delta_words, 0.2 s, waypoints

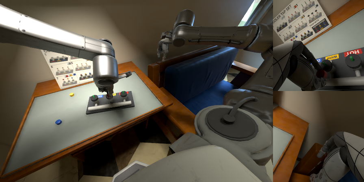R 167 275 601, 0 100 0, -24 0 97, 29, tips 14 20 134, 17 82 135, 7 47 80, -11 43 71. L -151 366 344, -1 100 -1, 59 0 -80, 11, tips 15 -31 134, 17 -68 135, 7 -49 68, -11 -47 60. Base. Camera 503, 0 70 71, 100 0 0

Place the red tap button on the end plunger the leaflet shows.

R right 0 cw 1 open 1t500499500i500500500m500500500r500500499 L right 60 up 5 away 55 cw 17 close 11t501484495i502517495m500501501r499500499 B500500500
